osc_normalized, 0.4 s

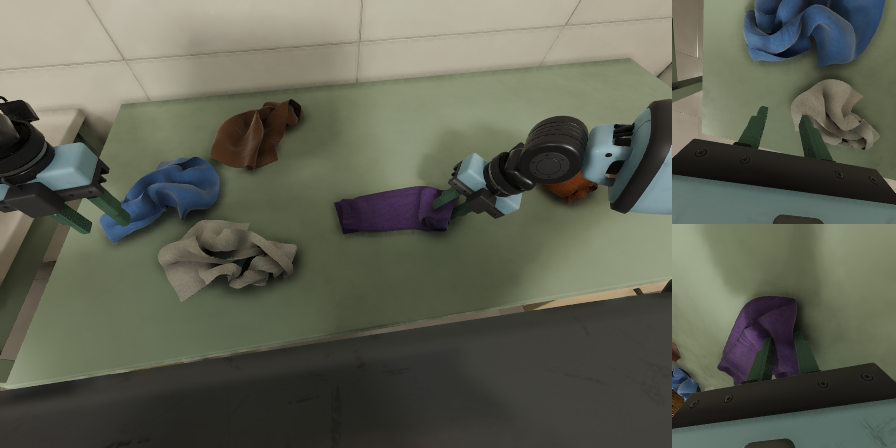R 477 -276 823, 24 33 -92, -52 -75 -40, 28. L 457 306 933, 0 0 -100, 11 -99 0, 45. Base. Head -8 58. Camera 188 -10 1280, 52 -7 -85, -14 -99 0

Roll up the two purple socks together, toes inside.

[0.008, 0.009, -0.021, 0.000, 0.000, 0.000, 0.77, 0.000, 0.000, 0.000, 0.000, 0.000, 0.000, 0.19, 0.000, 0.000, 0.000, 0.000, 0.000]
